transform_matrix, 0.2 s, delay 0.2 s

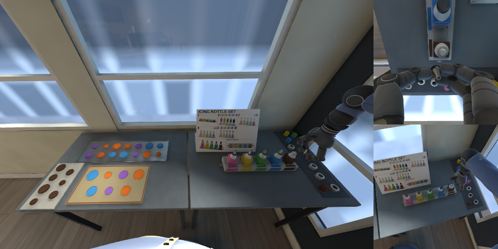R 698 -545 931, 0 -1 -100, 99 17 0, 9, tips 0 -18 158, 15 17 160, -15 9 160. Base. Camera 137 11 1527, 73 17 -66, 23 -97 -1
matrix: -0.167 0.986 -0.002 0.698 0.986 0.167 -0.013 -0.545 -0.012 -0.004 -1.000 0.931; gripper: 0.009; thumb: 0.000 -0.018 0.158; index: 0.015 0.017 0.160; middle: -0.015 0.009 0.160
base: 0.000 0.000 0.000

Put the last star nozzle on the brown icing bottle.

matrix: -0.168 0.986 -0.008 0.702 0.986 0.168 -0.007 -0.501 -0.005 -0.009 -1.000 0.938; gripper: 0.006; thumb: 0.000 -0.017 0.158; index: 0.015 0.014 0.159
